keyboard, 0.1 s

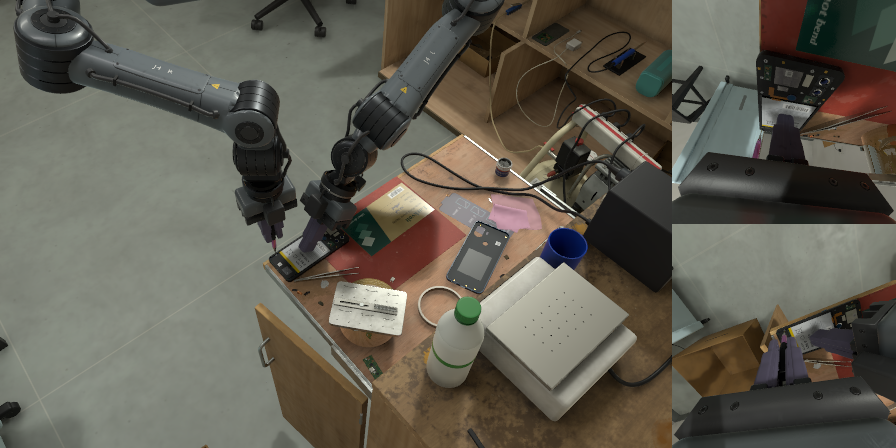R -130 863 627, 0 100 -1, 89 1 45, 11. L -66 921 637, -43 82 -37, 65 0 -76, 0. Camera 1696, -1 80 60, 100 1 0

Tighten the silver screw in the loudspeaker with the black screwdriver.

R> r3 s1 x11
